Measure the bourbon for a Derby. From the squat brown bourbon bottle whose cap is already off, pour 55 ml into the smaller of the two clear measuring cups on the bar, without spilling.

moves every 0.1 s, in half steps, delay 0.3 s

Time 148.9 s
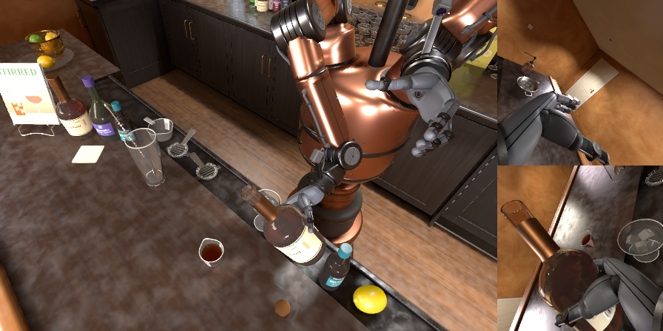C547 R529638331478509403426563523081t510495604i517595601m502592604r488593601e531561408 L551552323411494455456484588081t513510603i518411604m503411605r489410602e629499386

R528496527510502534500
R527506526510502534500
R527518526510504534500
R525530524509504532500
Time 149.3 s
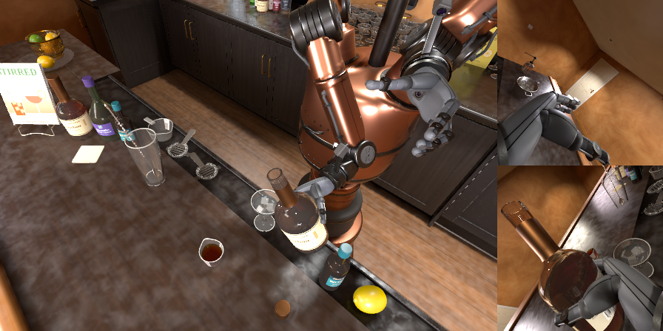C547 R534635336475511404413541528081t510495604i517595601m502592604r488593601e540559405 L551552323411494455456484588081t513510603i518411604m503411605r489410602e629499386

R522550522511502531500
R518564517509502528500t506543499i500474506r501494502
R511570509506502520500
R506568506503502512500
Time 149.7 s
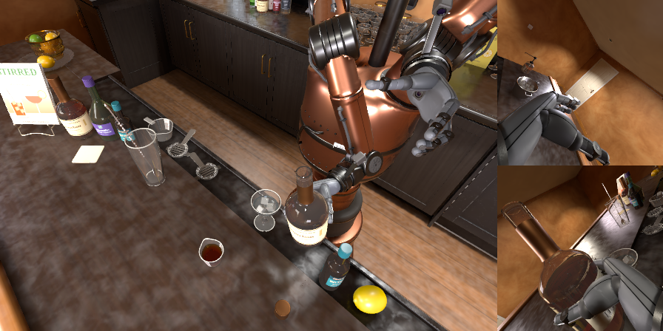C547 R540641341470512405406516532081t511495604i517595601m501592604r488593601e550566402 L551552323411494455456484588081t513510603i518411604m503411605r489410602e629499386

R502554503502502506500
R501544504
R499532503
R501520502
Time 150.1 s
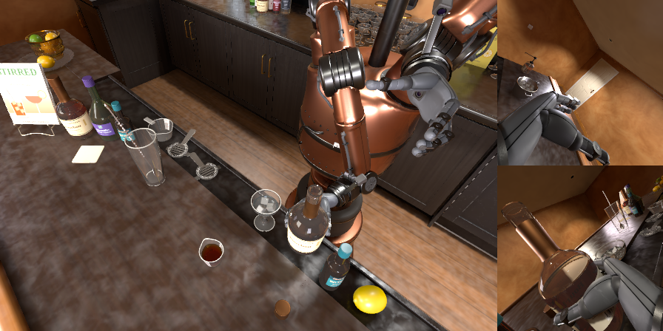C547 R542656343467512406406502533081t511494604i516595601m501592604r488593601e558583401 L551552323411495455456484588081t513510603i518411604m503411605r489410602e629499386

R501506502
R501502502500498500500
hold
R500500500
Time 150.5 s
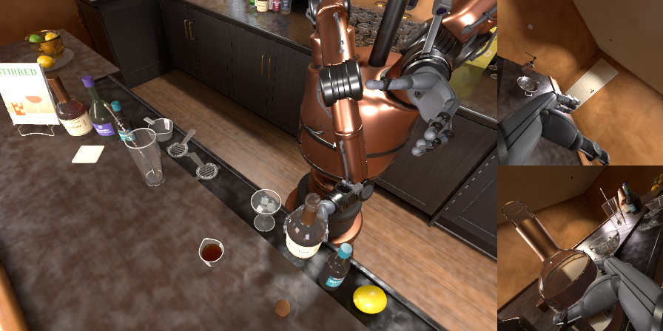C547 R541663343467512406406501534081t512494604i517595601m502592604r488592601e560591402 L551552323411494455456484588081t513510603i518411604m503411605r489410602e629499386

R500502500t502533501i500481505m501485501r500495501
Rt500511502i500494503m500495501r500498500
R501502502t500499500i500501499m500501499r500501499
Rt500498500i500503498m500503498r500504498
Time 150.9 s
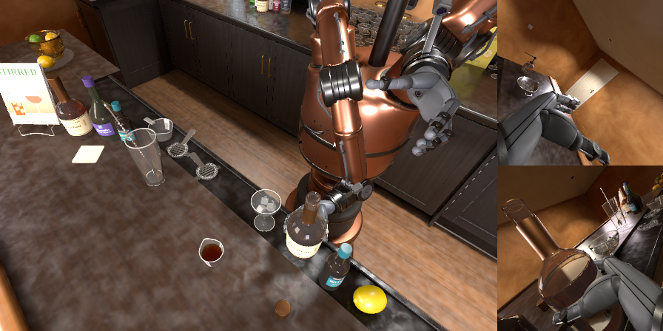C547 R542663343467512406406501533081t513494604i517595601m502592604r489592601e560592402 L551552323411494455456484588081t513510603i518411604m503411605r489410602e629499386

Rt501498500i500504497m500505497r500505497
R499500503t502489494i500510492m501509493r500509494
Rt501488492i500509493m501507495r501505497
Ri500502499m501502499r501502499
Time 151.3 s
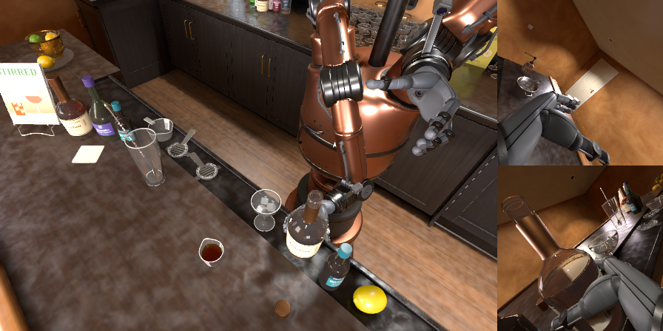C547 R542663344467512406406501533081t512488603i517598599m502594603r489595600e560592402 L551552323411494455456484588081t513510603i518411604m503411605r489410602e629499386

R502500503t500498498i500495504
R502498503t501502501i500493505
R501492504t502503502
R499474506t501501501
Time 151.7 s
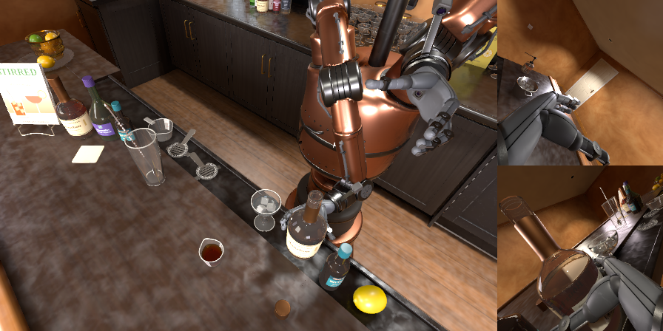C547 R542663344468512406406501533081t513476595i517604595m503600599r490600596e560592402 L551552323411494455456484588081t513510603i518411604m503411605r489410602e629499386

R499454506
R499426506t499500501
R501406504
R502394506t499500500
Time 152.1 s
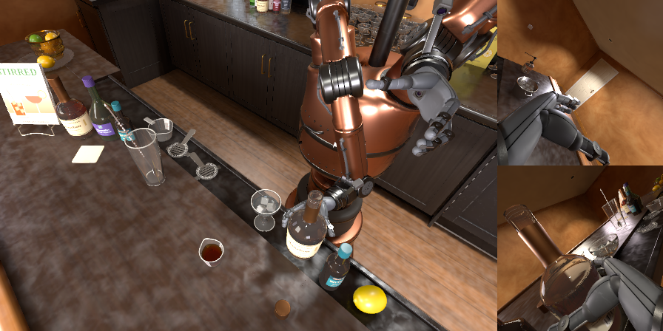C547 R542658345468512406405501533081t514479598i517599598m503600600r490600596e558586401 L551552323411494455456484588081t513510603i518411604m503411605r489410602e629499386

R504392509
R505392516500502500500
R507394522503502501500
R509396528
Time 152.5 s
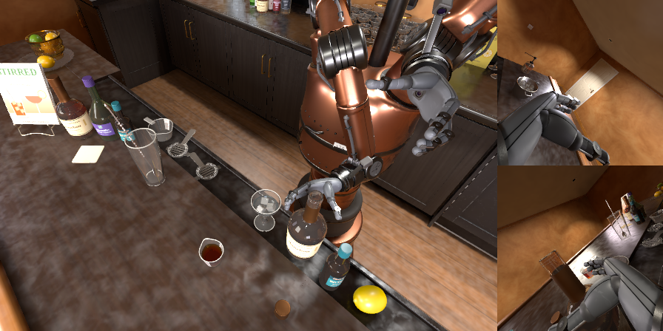C547 R542639346468512406405501532081t513480598i517599598m503600600r490600596e555571401 L551552323411494455456484588081t513510603i518411604m503411605r489410602e629499386

R511398531503500501500
R513404534504500499500e500406536
R513412534504500499500e520406542
R512428533e521424539
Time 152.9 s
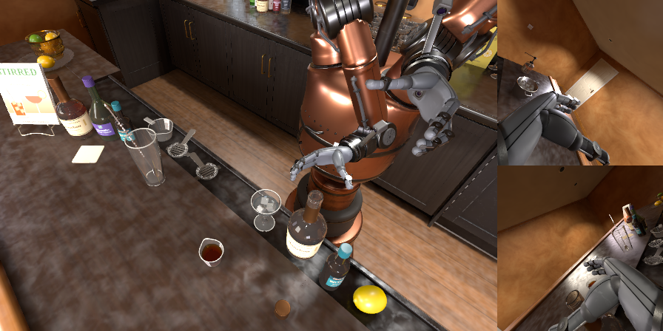C547 R543617351467514406406500533081t513479598i517599598m503600600r490600596e552550404 L551552323411494455456484588081t513510603i518411604m503411605r489410602e629499386

R510448527502502499500
R504472514502502499500
R499490503
hold
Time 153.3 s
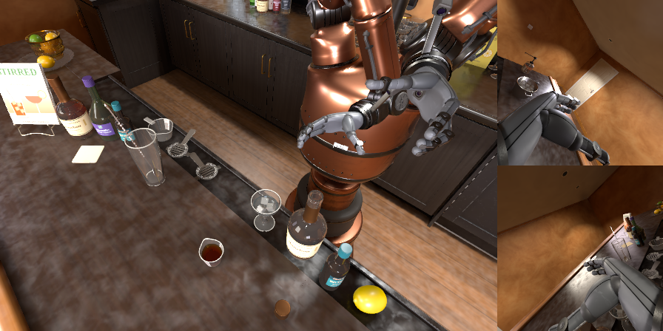C547 R546598358468517407406500533081t513479598i517599598m503600600r490600596e554529414 L551552323411494455456484588081t513510603i518411604m503411605r489410602e629500386

hold
hold
hold
hold
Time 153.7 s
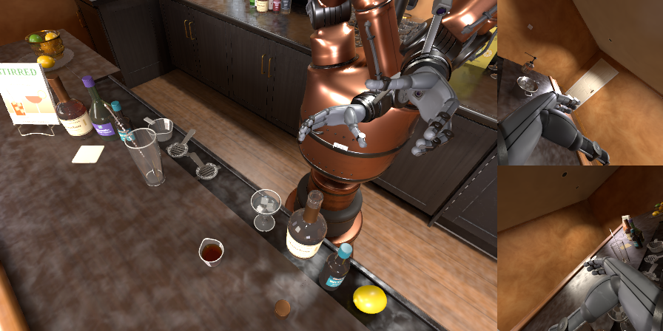C547 R546597359467517407406500533081t513479598i517599598m503600600r490600596e554527415 L551552323411494455456484588081t513510603i518411604m503411605r489410602e629500386

R500502500
hold
hold
R500498500
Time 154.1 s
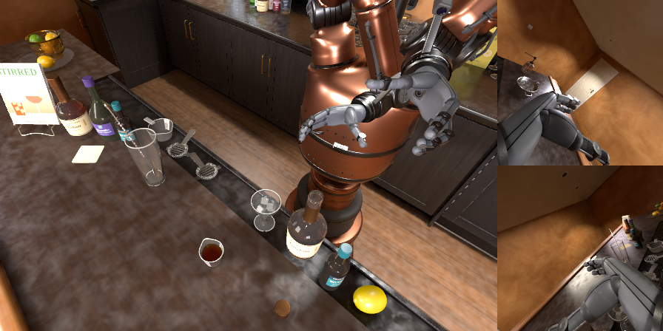C547 R546597359467517407406500533081t513479598i517599598m503600600r490600596e554528415 L551552323411494455456484588081t513510603i518411604m503411605r489410602e629500386

hold
hold
hold
hold
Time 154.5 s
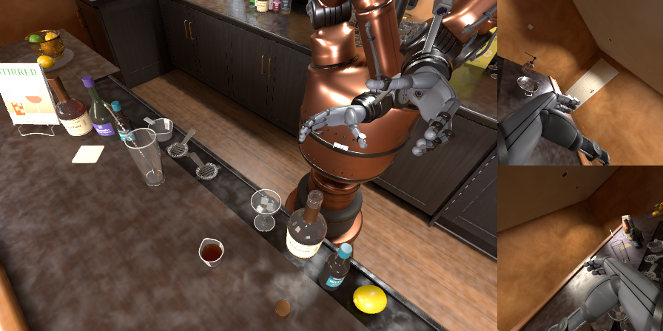C547 R546598359467517407406500533081t513479598i517599598m503600600r490600596e554528415 L551552323411494455456484588081t513510603i518411604m503411605r489410602e629500386

hold
hold
hold
hold
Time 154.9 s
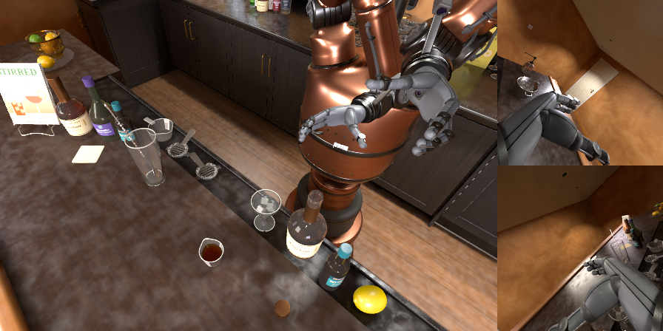C547 R546598359467517407406500533081t513479598i517599598m503600600r490600596e554528415 L551552323411494455456484588081t513510603i518411604m503411605r489410602e629500386

hold
hold
hold
hold
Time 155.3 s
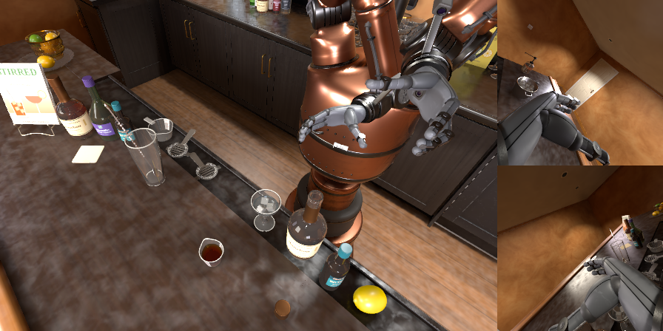C547 R546598359467517407406500533081t513479598i517599598m503600600r490600596e554528415 L551552323411494455456484588081t513510603i518411604m503411605r489410602e629500386

hold
hold
hold
hold
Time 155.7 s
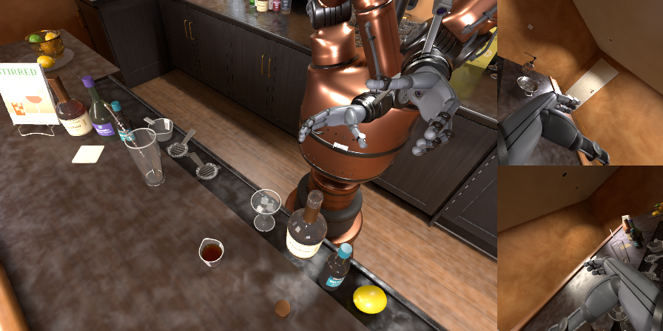C547 R546598359467517407406500533081t513479598i517599598m503600600r490600596e554528415 L551552323411494455456484588081t513510603i518411604m503411605r489410602e629500386

done
